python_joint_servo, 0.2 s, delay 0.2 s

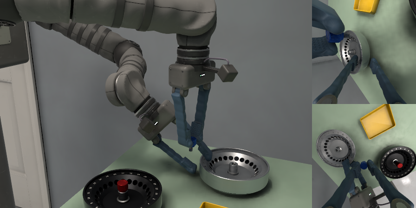R joints 92 -5 -107 37 -105 98 -149, 673 14 133, 0 0 -100, -35 -94 0, 20. L joints 58 23 -80 92 43 -94 20, 673 87 41, 72 12 -68, -67 -10 -73, 38. Camera 851 -579 407, -38 87 -31, 92 40 0
right.servo_j([1.612, -0.090, -1.864, 0.645, -1.832, 1.713, -2.593])
right.gripper.move(0.020)
left.servo_j([1.019, 0.397, -1.397, 1.610, 0.747, -1.646, 0.349])
left.gripper.move(0.038)

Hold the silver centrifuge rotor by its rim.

right.servo_j([1.612, -0.090, -1.864, 0.644, -1.832, 1.713, -2.593])
right.gripper.move(0.000)
left.gripper.move(0.010)
